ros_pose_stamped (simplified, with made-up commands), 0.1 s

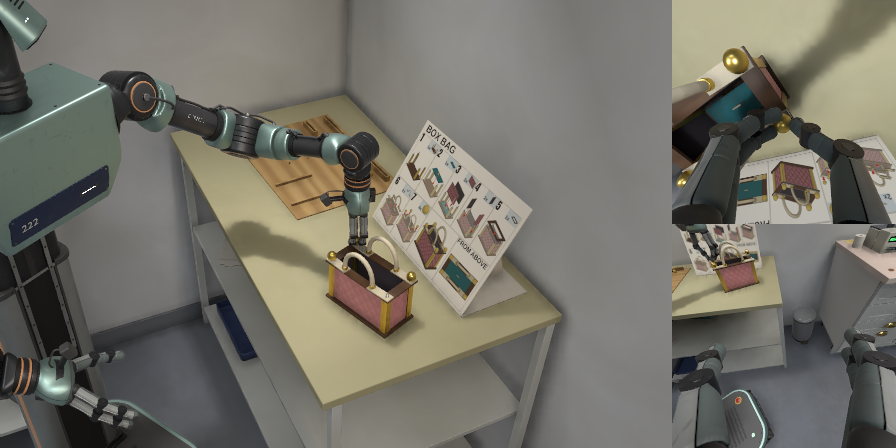R 411 -152 216, 50 71 -50, 82 -58 0, 126, tips 0 -75 146, 12 74 147, -12 74 147. L 465 507 141, 0 0 -100, -68 73 0, 9, tips 0 14 145, 12 -10 146, -12 -14 147. Base. Camera 1192 -638 1251, -44 65 -62, 82 57 1
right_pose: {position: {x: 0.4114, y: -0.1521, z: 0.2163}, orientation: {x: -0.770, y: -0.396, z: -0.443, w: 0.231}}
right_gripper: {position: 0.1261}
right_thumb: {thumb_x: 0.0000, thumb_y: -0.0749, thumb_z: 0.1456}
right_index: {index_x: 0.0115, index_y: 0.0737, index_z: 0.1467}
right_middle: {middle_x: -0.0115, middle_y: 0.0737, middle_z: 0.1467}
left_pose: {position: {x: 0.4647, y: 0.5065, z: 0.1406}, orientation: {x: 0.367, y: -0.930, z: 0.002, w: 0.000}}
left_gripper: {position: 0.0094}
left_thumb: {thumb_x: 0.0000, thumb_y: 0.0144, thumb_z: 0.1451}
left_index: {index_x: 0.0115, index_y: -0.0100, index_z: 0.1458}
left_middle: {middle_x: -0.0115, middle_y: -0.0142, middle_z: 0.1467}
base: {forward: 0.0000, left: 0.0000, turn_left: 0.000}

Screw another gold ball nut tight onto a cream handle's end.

right_pose: {position: {x: 0.4114, y: -0.1519, z: 0.2163}, orientation: {x: -0.770, y: -0.397, z: -0.443, w: 0.231}}
right_index: {index_x: 0.0115, index_y: 0.0736, index_z: 0.1468}
right_middle: {middle_x: -0.0115, middle_y: 0.0736, middle_z: 0.1468}
left_pose: {position: {x: 0.4649, y: 0.5071, z: 0.1403}, orientation: {x: 0.367, y: -0.930, z: 0.002, w: 0.000}}
left_gripper: {position: 0.0000}
left_thumb: {thumb_x: 0.0000, thumb_y: -0.0104, thumb_z: 0.1318}
left_index: {index_x: 0.0115, index_y: 0.0057, index_z: 0.1384}
left_middle: {middle_x: -0.0115, middle_y: 0.0068, middle_z: 0.1367}
base: {forward: 0.0001, left: 0.0000, turn_left: 0.000}
